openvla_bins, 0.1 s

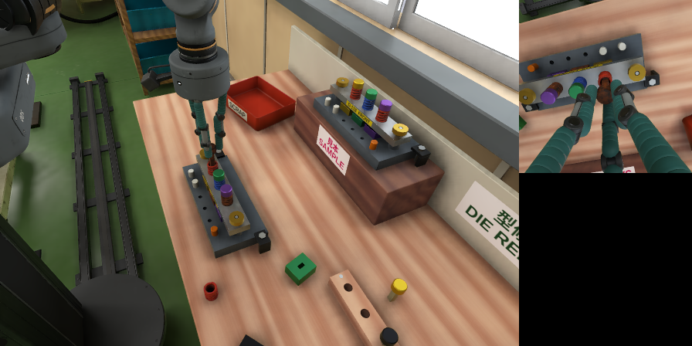R -104 -58 684, -1 71 70, -80 -43 42, 23. Base. Camera 580, 1 -71 -70

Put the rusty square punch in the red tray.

133 115 132 128 128 128 35 128 128 128
